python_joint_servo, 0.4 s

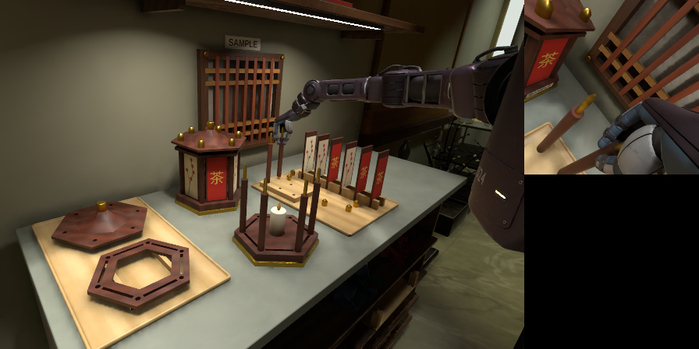R joints 70 72 -77 47 98 -45 -14, 506 -600 163, 0 0 -100, 96 -26 0, 7, tips 13 29 104, 20 47 105, 5 51 105, -8 34 49, -18 34 44. Torso joints 768. Base. Camera 293 394 446, 25 -89 -37, -96 -29 6
arm.servo_j([1.223, 1.254, -1.350, 0.820, 1.717, -0.783, -0.252])
arm.gripper.move(0.007)
arm.move_thumb(0.013, 0.029, 0.104)
arm.move_index(0.020, 0.047, 0.105)
arm.move_middle(0.005, 0.051, 0.105)
arm.move_ring(-0.008, 0.034, 0.049)
arm.move_little(-0.018, 0.034, 0.044)
torso.move(0.768)
base.move(0.000, 0.000, 0.000)

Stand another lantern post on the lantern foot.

arm.servo_j([1.261, 1.380, -1.346, 1.059, 1.647, -0.830, -0.149])
arm.gripper.move(0.000)
arm.move_thumb(0.014, 0.043, 0.099)
arm.move_index(0.019, 0.041, 0.103)
arm.move_middle(0.005, 0.044, 0.102)
arm.move_ring(-0.009, 0.035, 0.047)
arm.move_little(-0.018, 0.035, 0.043)
